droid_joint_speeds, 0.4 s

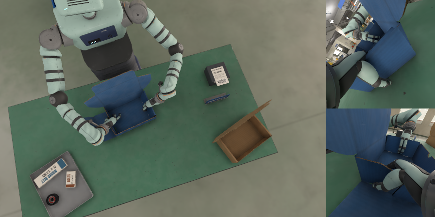R joints 67 33 -46 56 148 -119 -8, 497 -119 22, -57 -4 -82, -4 100 -2, 34, tips 13 25 105, 18 53 106, 5 91 107. L joints 48 40 -28 91 110 -86 -23, 523 120 22, 2 -14 -99, -12 98 -14, 44, tips 13 -11 105, 18 -68 106, 3 -67 105. Torso joints 194. Base. Camera 856 76 1259, -23 9 -97, 37 93 0

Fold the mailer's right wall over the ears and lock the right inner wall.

[-0.09, 0.00, 0.10, 0.01, 0.09, 0.02, -0.13, 0.52, 0.000, 0.000, 0.000, 0.000, 0.000, 0.000, -0.001, 0.021, -0.006, 0.00, 0.00, 0.00, 0.00, 0.00, 0.00, 0.00, 0.47, 0.000, 0.000, 0.000, 0.000, 0.000, 0.000, 0.003, -0.003, 0.003, 0.001, 0.000, 0.000, 0.000]
